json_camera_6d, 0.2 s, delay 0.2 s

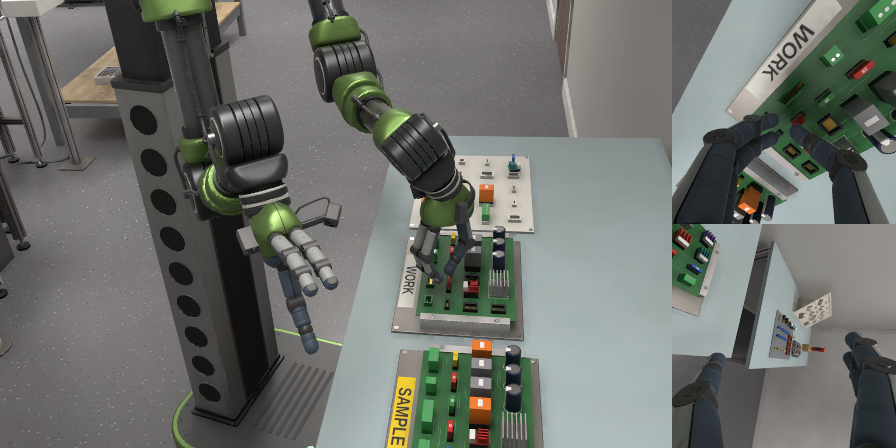R -26 101 823, 40 77 -49, 9 -57 -82, 126, tips 0 -75 146, 12 74 147, -12 74 147. L 173 73 1189, -1 89 45, 88 -20 42, 12, tips 0 15 145, 12 -14 147, -12 -13 147. Base. Camera 787, -8 -84 -54
{"right": {"position": [-0.026, 0.101, 0.823], "rotation": [0.914, -0.279, 0.294, 0.090, -0.568, -0.818], "gripper": 0.126, "thumb": [0.000, -0.075, 0.146], "index": [0.012, 0.074, 0.147], "middle": [-0.012, 0.074, 0.147]}, "left": {"position": [0.173, 0.073, 1.189], "rotation": [-0.469, -0.406, 0.784, 0.883, -0.204, 0.422], "gripper": 0.012, "thumb": [0.000, 0.015, 0.145], "index": [0.012, -0.014, 0.147], "middle": [-0.012, -0.013, 0.147]}, "base": [0.000, 0.000, 0.000]}

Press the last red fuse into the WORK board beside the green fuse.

{"right": {"position": [-0.026, 0.101, 0.823], "rotation": [0.914, -0.279, 0.294, 0.089, -0.568, -0.818], "gripper": 0.126, "thumb": [0.000, -0.075, 0.146], "index": [0.012, 0.074, 0.147], "middle": [-0.012, 0.074, 0.147]}, "left": {"position": [0.177, 0.082, 1.198], "rotation": [-0.469, -0.407, 0.784, 0.883, -0.205, 0.422], "gripper": 0.011, "thumb": [0.000, 0.015, 0.145], "index": [0.012, -0.014, 0.146], "middle": [-0.012, -0.013, 0.146]}, "base": [0.000, 0.000, 0.000]}
